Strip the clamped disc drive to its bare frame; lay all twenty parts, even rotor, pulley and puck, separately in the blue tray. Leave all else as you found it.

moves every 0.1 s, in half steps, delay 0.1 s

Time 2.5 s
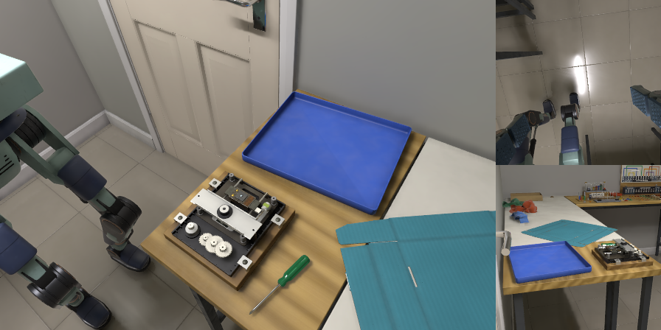C549 R388597286500600500452500412138e358477352

hold
B501501500
B504505499
B507510498
B511515497
B514520497
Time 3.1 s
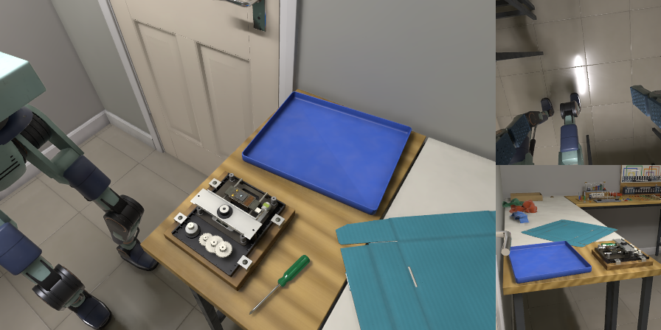C549 R390597287500600501452501412138e361477353

B517524496
B520527495
B523531494
B524533494
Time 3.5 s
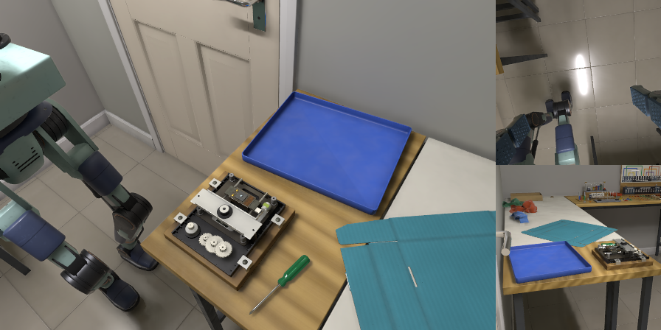C549 R400597292500600501451501413138e371477358

B525535494
B526536494
B527537494
B527537493
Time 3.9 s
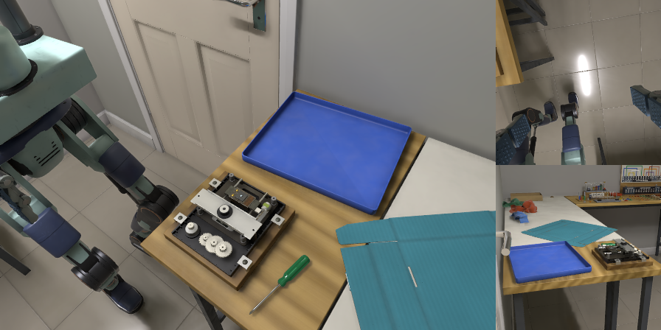C549 R415597299500600501449500414138e387477365

B526535493
B525534494
B523532495
B522530495
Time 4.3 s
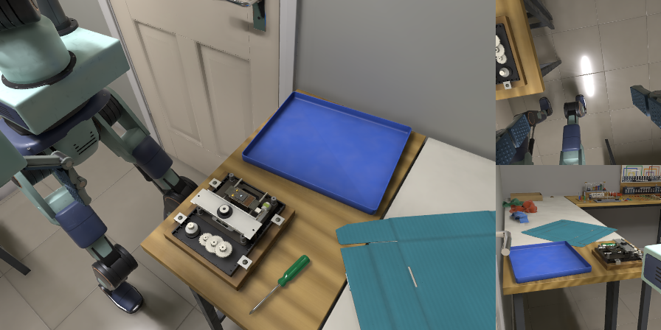C549 R431597305500600501448500415138e405477373

B519526495
B516522496
B513518497
B510514498
